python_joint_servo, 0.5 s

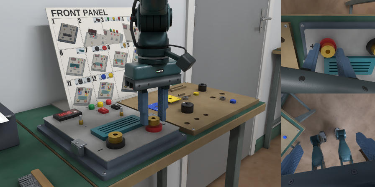R joints 113 26 -91 99 -68 95 -105, 412 -63 270, 0 0 -100, 0 -100 0, 110. L joints 45 122 -80 130 89 -53 32, 189 478 47, 0 0 -100, -36 93 0, 34. Torso joints 367. Base. Camera -338 581 269, 94 -14 -30, -15 -99 -1
right.servo_j([1.976, 0.448, -1.590, 1.735, -1.184, 1.663, -1.839])
right.gripper.move(0.110)
left.servo_j([0.794, 2.121, -1.403, 2.268, 1.545, -0.933, 0.555])
left.gripper.move(0.034)
torso.move(0.367)
base.move(0.000, 0.000, 0.000)

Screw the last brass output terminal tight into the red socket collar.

right.servo_j([1.975, 0.448, -1.590, 1.736, -1.184, 1.663, -1.839])
left.servo_j([0.794, 2.120, -1.403, 2.266, 1.546, -0.935, 1.651])
